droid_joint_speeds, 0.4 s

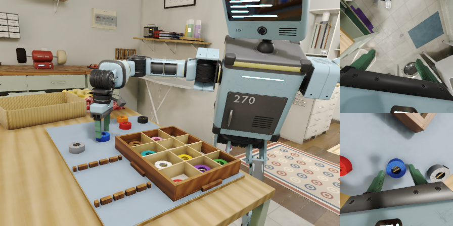R joints 96 87 -77 87 -90 85 -92, 406 -615 926, 0 0 -100, 100 4 0, 66. L joints 9 135 32 100 -46 92 -150, 418 345 1223, 0 0 -100, 0 100 0, 110. Torso joints 433. Base. Camera 1200 -236 1278, -95 -14 -29, -17 98 8

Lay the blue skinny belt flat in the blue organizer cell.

[-0.03, 0.00, -0.01, 0.00, 0.00, -0.04, 0.00, 0.40, 0.00, 0.00, 0.00, 0.00, 0.00, 0.00, 0.00, 0.00, 0.000, 0.000, 0.000, 0.000]
